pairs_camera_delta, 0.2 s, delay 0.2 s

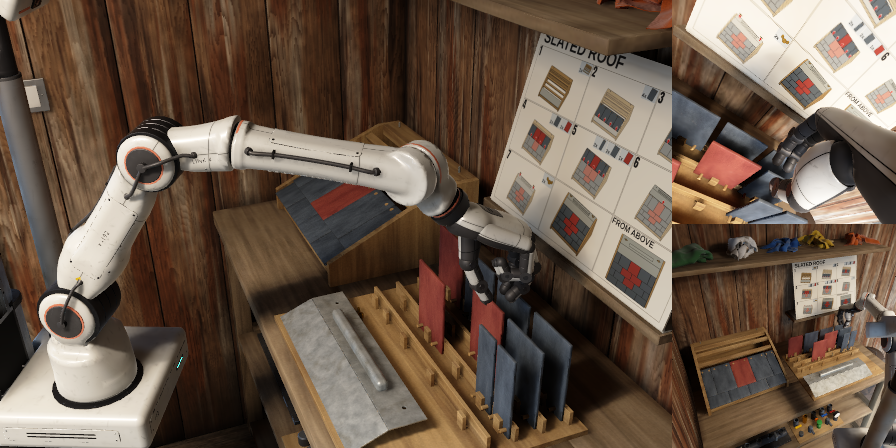R 278 115 1251, 14 90 42, 97 -21 14, 18, tips 21 47 176, 33 86 178, 9 86 178, -14 57 93, -30 55 84. Base. Camera 928, -4 -89 -46

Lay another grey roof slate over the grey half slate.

position x=+36 y=+33 z=-38 rotation rx=+1.0 ry=-5.2 rz=+0.8 thumb thumb_x=+0 thumb_y=-1 thumb_z=+0 ring ring_x=+0 ring_y=+0 ring_z=+0 little little_x=+0 little_y=+0 little_z=+0 | base forward=+0 left=+0 turn_left=+0.0
